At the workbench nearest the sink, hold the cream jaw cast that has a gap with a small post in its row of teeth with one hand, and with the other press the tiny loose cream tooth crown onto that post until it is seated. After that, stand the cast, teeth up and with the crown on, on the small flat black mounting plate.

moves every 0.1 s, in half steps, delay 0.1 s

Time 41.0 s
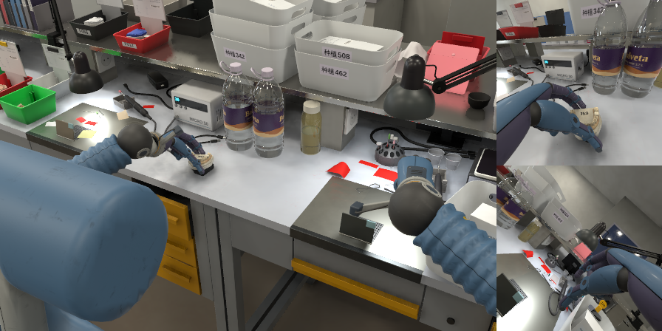C533 R577661462517582555523443579030t515509644i515574642m502534580r491531570e629661313 L460696553563576513512508401067t516502643i524421643m507419643r490464558e330689454

Lt501500500i500499500
Lt500502500i500497500m500498500
Lt500506499i500493500m500492500r500502503
Lt499510501i500488500m500489499r501503507
Lt499508500i500490499m500492499r501504508
Lt499505500r501502508
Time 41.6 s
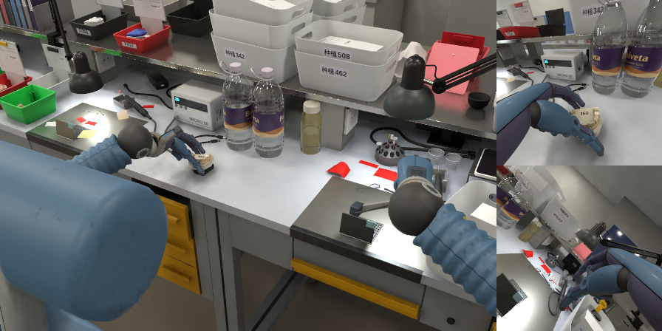C533 R577661462517582555523443579030t515509644i515574642m502534580r491531570e629661313 L460696553563576513512507401081t516508643i524413643m507411643r491466561e330689454

Lt500498498i500499499r500501505
Lt500495499m500501500r500500504
Lt500497498
hold
hold
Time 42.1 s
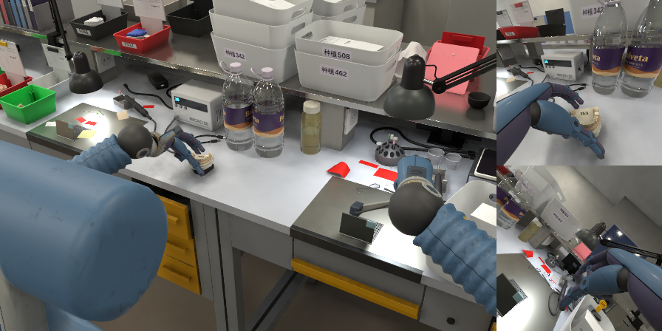C533 R577661462517582555523443579030t515509644i515574642m502534580r491531570e629661313 L460696553563576513512507401086t515509641i524408642m507408642r491468570e330689454

L498494496
L488480494
L476462492
L470452491
L468452487
L460448479
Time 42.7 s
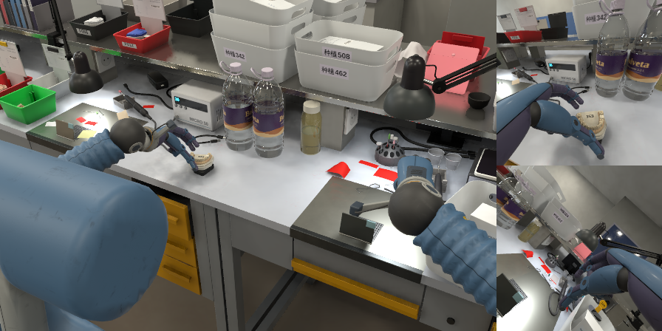C533 R577660462517582555523443579030t515509644i515574642m502534580r491531570e629661313 L456690552563576513512508401086t515509641i524408642m507408642r491468570e326686454

L451444467e450454483
L443440455e436442475
L439438447e431434467
L439440445e429428461
L441440447
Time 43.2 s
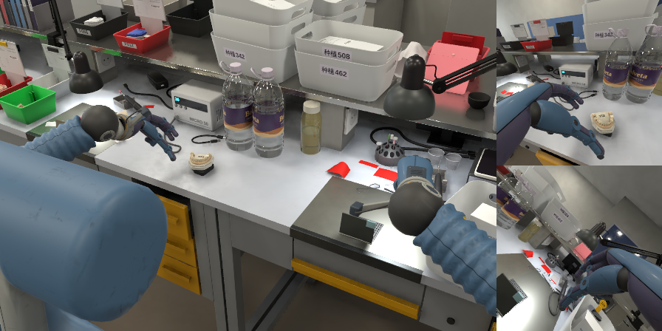C533 R577660462517582555523443579030t515509644i515574642m502534580r491531570e629661313 L441675541563576514512508401086t515509641i524408642m507408642r491468570e307667445

L463462463
L486484486
L500496498
hold
R500496496
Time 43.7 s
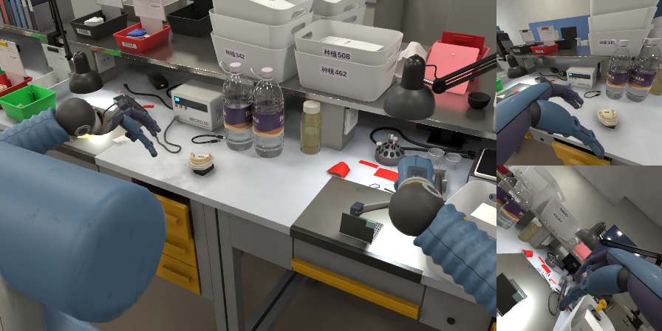C533 R577661462517582555523443579030t515509644i515574642m502534580r491531570e629661313 L435669536563576513512507401086t515509641i524408642m507408642r491468570e301660441

hold
R500496496
hold
L500496498
hold
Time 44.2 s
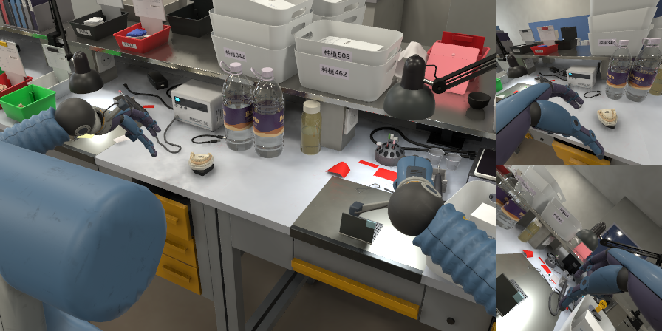C533 R577661462517582555523443579030t515509644i515574642m502534580r491531570e629661313 L434669535563576513512507401086t515509641i524408642m507408642r491468570e301660441

hold
L502494496
hold
hold
hold
hold
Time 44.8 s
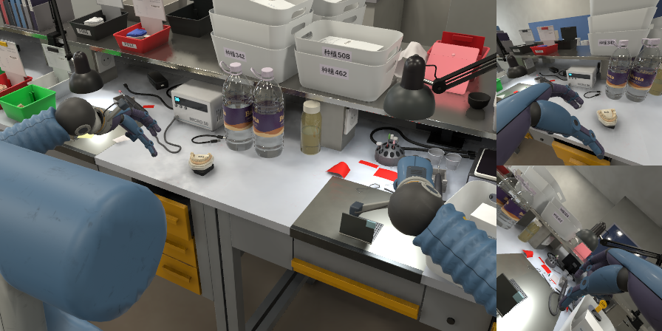C533 R577661462517582555523443579030t515509644i515574642m502534580r491531570e629661313 L435668535563576513512507401086t515509641i524408642m507408642r491468570e301660441

hold
hold
hold
hold
hold
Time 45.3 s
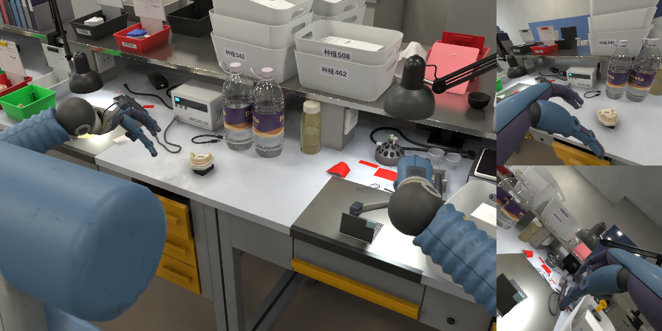C533 R577661462517582555523443579030t515509644i515574642m502534580r491531570e629661313 L435668535563576513512507401086t515509641i524408642m507408642r491468570e301660441

done
